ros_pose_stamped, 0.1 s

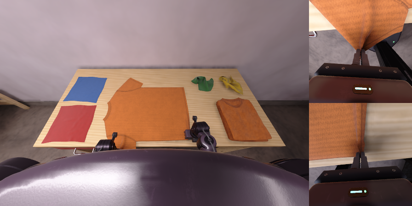R 291 -247 835, 0 -5 -100, 0 -100 5, 3. L 176 242 835, -12 5 -99, -17 -99 -3, 4. Base. Head 0 58. Camera 120 0 1567, 53 0 -85, 0 -100 0
right_pose: {position: {x: 0.2911, y: -0.2473, z: 0.8347}, orientation: {x: 1.000, y: 0.002, z: 0.002, w: 0.023}}
right_gripper: {position: 0.0033}
left_pose: {position: {x: 0.1755, y: 0.2421, z: 0.8349}, orientation: {x: -0.994, y: 0.084, z: 0.065, w: 0.021}}
left_gripper: {position: 0.0036}
base: {forward: 0.0000, left: 0.0000, turn_left: 0.000}
head: {pan: 0.000, tilt: 1.014}

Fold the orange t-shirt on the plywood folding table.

right_pose: {position: {x: 0.2829, y: -0.2470, z: 0.8357}, orientation: {x: 1.000, y: 0.002, z: 0.001, w: 0.022}}
right_gripper: {position: 0.0000}
left_pose: {position: {x: 0.1678, y: 0.2427, z: 0.8354}, orientation: {x: -0.994, y: 0.084, z: 0.070, w: 0.020}}
left_gripper: {position: 0.0046}
base: {forward: -0.0001, left: 0.0000, turn_left: 0.000}
